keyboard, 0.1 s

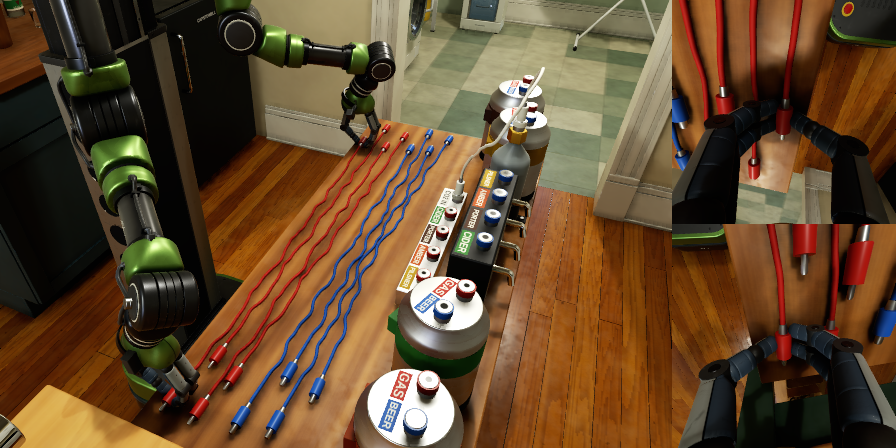R -261 732 476, 13 99 -5, 92 -14 -38, 10, tips 0 -15 141, 12 13 146, -12 13 146. L 73 732 1269, 13 99 -5, -92 14 38, 11, tips 0 14 141, 12 -14 146, -12 -14 146. Base. Camera 747, 0 63 78, 100 0 0

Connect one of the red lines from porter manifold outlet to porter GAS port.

R> d1 r10 w4 e1 l2 x10 L> d1 r12 k1 q1 l2 x11
